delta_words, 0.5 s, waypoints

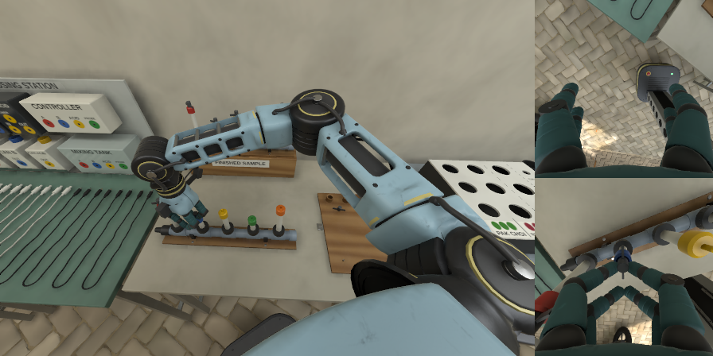R -210 447 259, 0 100 -1, 92 0 -38, 8, tips 19 -13 130, 19 11 130, -19 7 128, -19 -7 128. L -461 321 -24, 0 100 0, 87 0 49, 112, tips 19 66 131, 19 -66 131, -19 -66 131, -19 66 131. Base. Head -29 47. Camera 1389, 0 73 68, 100 0 0

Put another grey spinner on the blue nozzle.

R right 0 tipaway 0 open 5t500497500i500503500m500503500r500497500 L right 0 B500500500 E500500
